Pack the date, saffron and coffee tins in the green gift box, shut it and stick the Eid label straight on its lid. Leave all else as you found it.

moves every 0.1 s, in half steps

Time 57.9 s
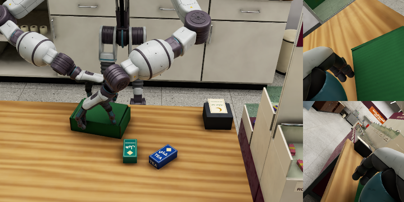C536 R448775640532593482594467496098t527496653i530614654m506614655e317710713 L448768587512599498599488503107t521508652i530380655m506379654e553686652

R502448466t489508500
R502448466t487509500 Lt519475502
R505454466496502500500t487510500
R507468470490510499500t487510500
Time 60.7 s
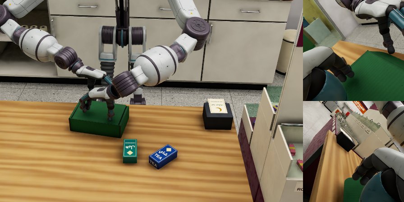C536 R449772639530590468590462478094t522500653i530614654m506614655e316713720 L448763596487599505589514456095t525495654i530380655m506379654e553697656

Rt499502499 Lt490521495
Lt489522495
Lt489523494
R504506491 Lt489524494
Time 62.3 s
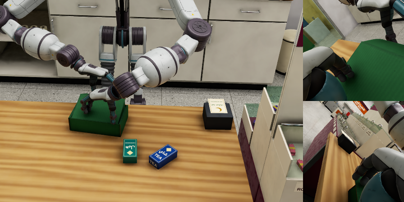C536 R451770644530590468590462478092t521502653i530614654m506614655e315714723 L449764595487599504589513456107t520508652i530380655m506379654e554697656

R509438518504496502500 L501478483511498521500t505492502
R508422495507496503500 L506486472515498528500t499499500
R506416480507494503500 L505492466516498533500t497503499e473526503
R505412474507494503500 L500498467514492527500e478520502
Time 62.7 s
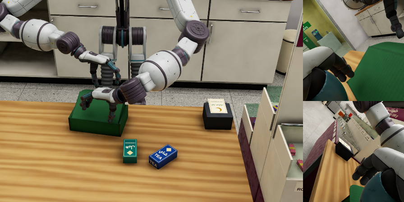C536 R452755645529591471591464479092t521502653i530614654m506614655e314708718 L449759591472595511586530458101t524501654i530380655m506379654e550701657

R503412475506494501500 L492504472509480511500
R503422482506494501500 L486514481504472495500t499501500
R503440486506496501500 L486514485500470488500
R504462491 L487516487498468485500
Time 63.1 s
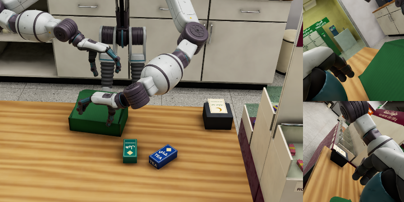C536 R453737640529592475592466482092t521502653i530614654m506614655e314702710 L447759585465593511589537473104t522504653i530380655m506379654e551702658

R501488494 L485520488498470482500
L486522490499476479500
L486524497496486474500e499468484
L488528503493494469500
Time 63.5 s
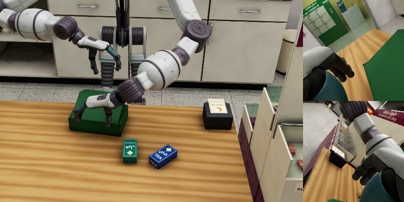C536 R453733639529593476592466482092t521502653i530614654m506614655e314701709 L444764583480598504598520492104t522504653i530380655m506379654e553698657

L490526506493502467500
L494526506494504468500
L496522505495504473500
L496518505496504482500
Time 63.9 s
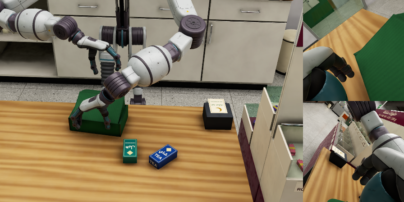C536 R453733639529593476592466482092t521502653i530614654m506614655e314701709 L443769584503600500599497490104t522504653i530380655m506379654e547691652

L498508501496502490500
hold
hold
hold
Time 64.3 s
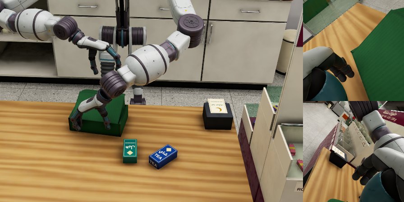C536 R453734639529593476592466482092t521502653i530614654m506614655e314701709 L443770584507600498599493489104t522504653i530380655m506379654e545690651

L498502501
hold
R499500503 L498502501
R497498507 L498504504
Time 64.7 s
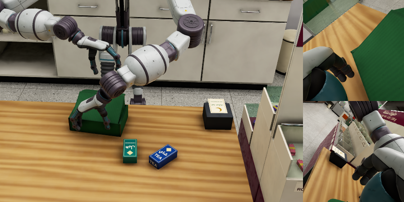C536 R453734639529593476592466482092t521502653i530614654m506614655e314701709 L443770584507600498599493489104t522504653i530380655m506379654e545690651

hold
hold
hold
R498520497500498500500 L497508507502498499500
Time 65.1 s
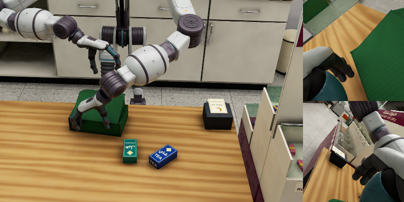C536 R453733640529593476592466482092t521502653i530614654m506614655e314701709 L443771584507600498599493489104t522504653i530380655m506379654e545690651

R496540493 L493514516502496499500e506500501
R491562489500498500500 L497514521e512500504
R488576489500498500500 L502506518500498500500e515500505
R490576492500498500500 L501500509
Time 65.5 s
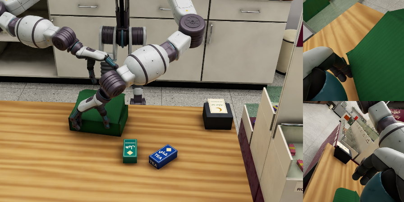C536 R451748638530593477593466483092t521502653i530614654m506614655e314704711 L442773588507600499599493491104t521504653i529380655m506379654e547690652

R494572499
R498564504 Li501499499
R500560507
R501562509e505514508
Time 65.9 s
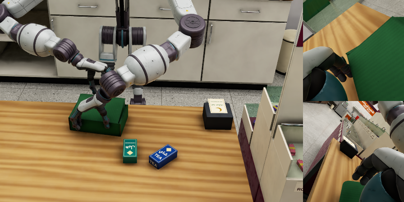C536 R451762639530593477593466484091t522502653i530614654m506614655e316709714 L442773588507600499599493491104t520504653i530380654m506379654e547690652

R503560508t500499500
R501556506 Lt502500500
R500554504
R499544498
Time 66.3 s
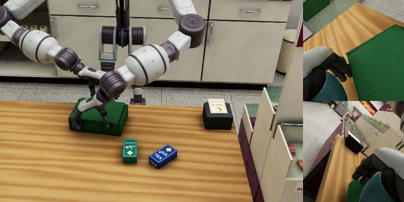C536 R451773640530593477593467484092t522502653i530614654m506614655e317712716 L442773588507600499599493491104t521504653i530380654m506379654e547690652

R499536498
R500522500
hold
Rt499500499 Li500500501
hold
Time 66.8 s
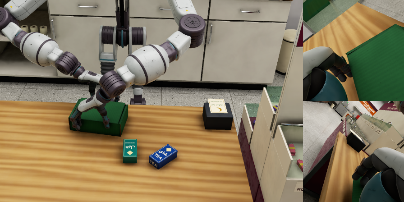C536 R451778640530593477593467484092t522501653i530614654m506614655e318714716 L442773588507600499599493491104t521504653i530379654m506379654e547690652

Lt502500501
hold
R500498500t498500500 Li501501500
Li501499500m500501500
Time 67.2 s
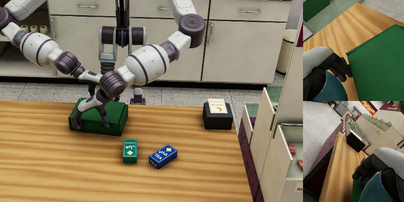C536 R451777640530593477593466484092t522502653i530614654m506614655e318714716 L442773588507600499599493491105t521505654i530379655m506379654e547690652

R502498499 Lt501496500i500502500m500502500
Lt501491501i500505501m500504500
Rt498500501 Lt501489501i500507501m500504500
Lm500502500
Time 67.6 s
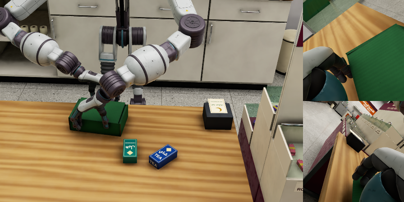C536 R451777640529593477593466484093t522501653i530614654m506614655e319714716 L442773588507600499599493491094t521498654i529383655m506383654e547690652

R499494494 Lt500499500i500502500m500499500
R498482485 Lt500504499i500499499
R496470479 L501500502t500505499i500498499m500498500
R496462479t500501500i500498501m499499500 Lt501505499
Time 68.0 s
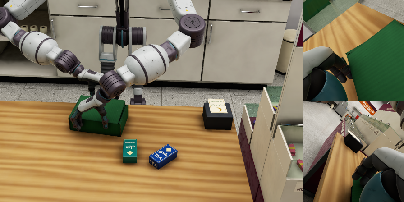C536 R451773638530593477593466484093t521501654i530614654m507614655e318713715 L442773588507600499599493491094t520497654i529384655m506382654e547690652

R496458479t500505501i500496501m499498500 Lt501505500i501497500
R494454475t500508501i500494501m499496500 Lm500499500
R494462475498506501500t500509500i500494500
R498476478493514500500t500507500
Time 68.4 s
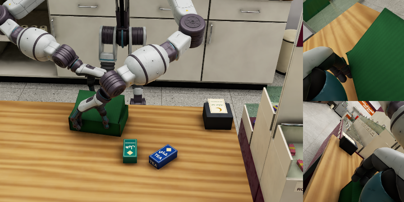C536 R450765634530593477593466484085t522506655i530609655m507614655e318710712 L442773588507600499599493491099t519501654i529382655m506381654e547690652

R498492482489520497500 Lt502502499i501499500m500499500
R500500488487522499500t499492499i500507499m498500500
R499506494490520499500t499491499m498501500 L501498502500500507500t502503500
R499508498496516498500m497501500 L504492500502498515500
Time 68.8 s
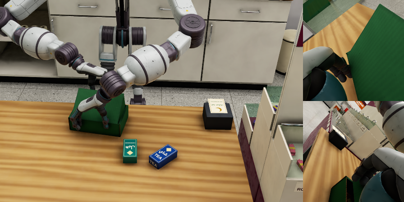C536 R450763631527590466589463474088t521505654i530612654m508615654e318715717 L442773588505600499599495491100t519501653i529381655m506380654e548691652

R500508500501512497500 L509488499503498524500t503502500
R503510501502510499500m497499500 L510486501506500532500
R503510501502510499500 L511486503507504533500t503503499i500499499
R500512500503510498500 L511486503506510532500t504504499
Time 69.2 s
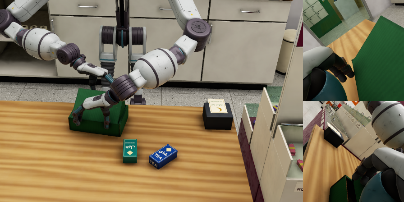C536 R451764632527589464587462469092t521502653i530613654m506615654e320719721 L443769588485599503598515490100t518501653i530381655m506380654e554699657

R498510501m498498501 L510488505505514530500t505505500i500499500
R497510499 L511490507504520526500t506505500e499528513
R499510498 L511492510502524522500t506504500e488518503
L507496507501518513500t507503500
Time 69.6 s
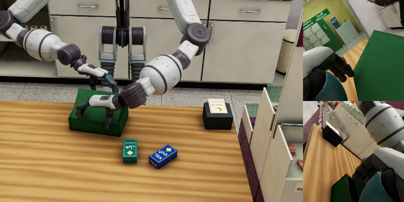C536 R451766632527590464586461466092t521502653i530613654m506614655e320721723 L444766590467594509591534476104t519504653i530380655m506380654e553705660

Rm498499500
hold
R500500500500500500500 L500500500500500500500t506502500
Lt507502500
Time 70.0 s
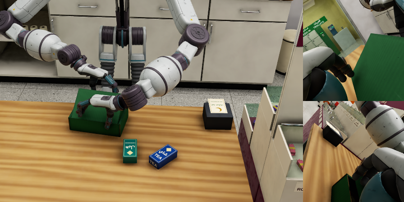C536 R451766632527589464586461467091t521502653i530613654m505614655e320721722 L445766590465593510589536472105t520505653i530380655m506380654e552706660

hold
Rm499500500 Lt506501500
hold
L504500502
R498506497501504502500m500501500 L508498505502506503500t506500500
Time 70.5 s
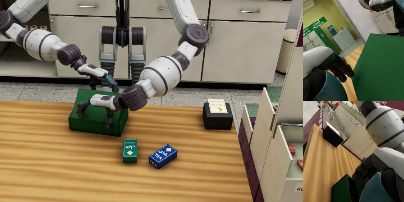C536 R451766632527589464586461467091t521502653i530613654m505614655e320721722 L445766591465593510589537471105t521505653i530380655m506380654e552706660

R497508495503506501500 L510496508503514508500
R495510496 L507496512501520506500
R497510499m499500500 L506498513498522501500
R499514503 L500502512495520492500
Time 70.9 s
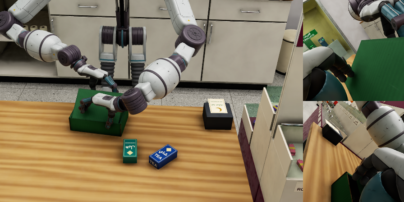C536 R451767632526590464585461465092t521502653i530613654m506615654e321722723 L446766593464592515582539458105t522505653i530380655m506380654e548706659

R501518509 L499506510493516485500
R501522513 L496508509493512481500t505499500
R503520517 L496514512492510479500
R503512517 L495514510491510478500t502499500e490474485
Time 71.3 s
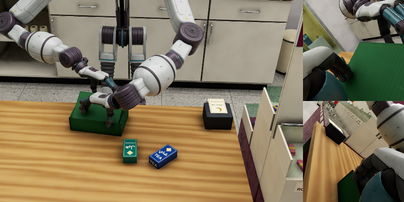C536 R452771635526590465585462465091t521502653i530613654m506613654e321724726 L446766594474596513581529449105t524505653i528378654m506380654e545702656

R502504515 L495514510492508479500i503502500e492476486
R500498507m498502500 L495512508t501499500e495486492
Li504502500
Rm498503500 Lt500498500i504502501
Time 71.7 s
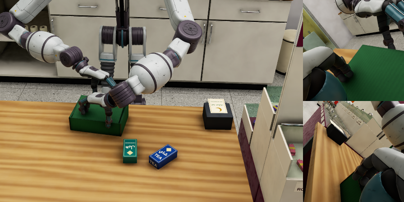C536 R452772637526590465585462465091t521502653i530613654m506613654e321725727 L446767595482598511582521446106t524506653i528379654m506380654e543699654

Li504502501
R499496498 L501504502t500498501
R501480502 L501490494t499498501i504503501
R504460502m499503500 L504470488498496497500i503504501
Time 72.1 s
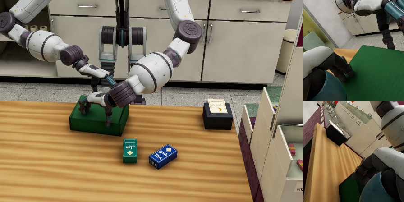C536 R452769637526590465585462465092t521502653i530613654m505615654e321724727 L446766594483598511582520446103t523504653i532380655m506380654e543699654

R508434495502500499500 L514444482498484501500i500502501
R508420483506502499500t500501500i500496500m501498500 L529430482500474504500t499498500i498502500m500502500
R500430458518504496500t500505500i500493500m501493500 L539430487502468503500t499495500i498505500m500506500e579474517
R489452436528504492500t500508500i500490500m501490500 L548438494504464502500t499492499i498508499m500509500e589474525
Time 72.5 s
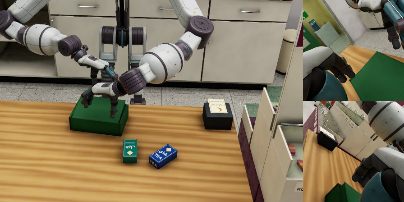C536 R452754631528592472584463460085t521505653i530608654m505611654e321720720 L452751591479598507591522464095t522500654i531385655m506384654e555694656

R481474427530504491500t500511500i500489500m501489500 L560456505503464501500t499490500i499509500m500511501e599478537
R480494434527504490500t500511500i500489500m500489500 L570472518502464496500t500489500i499510500m500511500
R490520466516504495500t500510500i500489500m500489500 L576482528503464493500t500489500i500511500m500511500
R497540495t500510500i500489500m500489500 L581486532500464493500t500489500i500511500m500511500
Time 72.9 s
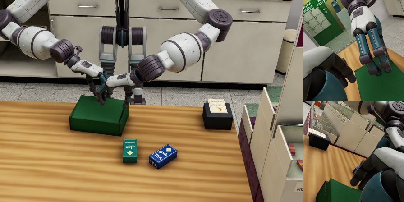C536 R450755621532594486581466452058t521518653i530594654m506597655e322715711 L468745594482598503598518491068t521487653i530398655m506398655e577689665

R500546507500500500500t500509500i500489500m500489500 L585490534500464493500t500490500i500511500m500511500e599468561
R500542507t500509500i500489500m500489500 L586488536500464493500t500491500i500511500m500511500
R500538504t500509500i500489500m500489500 L584488537500464493500t500491500i500511500m500511500
R502536503t500510500i500496500m500490500 L585490541500464493500t500491500i500511500m500511500
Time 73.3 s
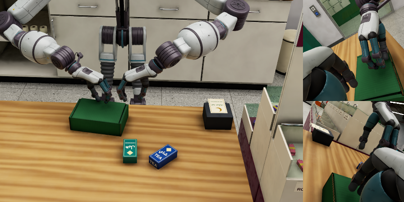C536 R450763623532594486581465452033t521529653i530581654m506583655e323718713 L487743603487599498597513519043t521475653i530412655m506412655e598682680

R501528502t500510500i500496500m500495500 L589490544499464494500t500491500i500506500m500505500
R501524502t500500499i500499500m500499500 L591488547498464497500t500491500i500505500m500505500e578460588
Rt500503499i500494499m500498499 L593488550496464498500t500499499i500503499m500502499e575458594
R502508499t501506499i500493499m500496499 L594490552496466498500t500496499i500506499m500505499e570462600
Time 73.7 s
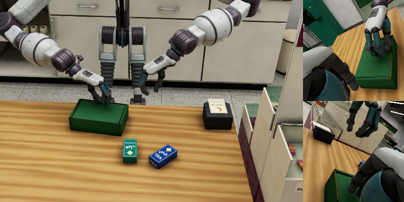C536 R449766623532594486581465452023t521536652i530578654m506580654e324719714 L504740612491599493590511542029t522467653i530418655m506417654e616673699

R501490497t501508499i500492499m500495499 L594492552494466499500t500499500i500501500m500501500
R501468494i500495499m500496499 L596492551494464499500
R492450491t501505499i500498499 L595492554493464500500t500494499i500503499m500501500
R479446489t499495502i500507501m500503501 L594494557491466501500t500499500i500499500m500499500
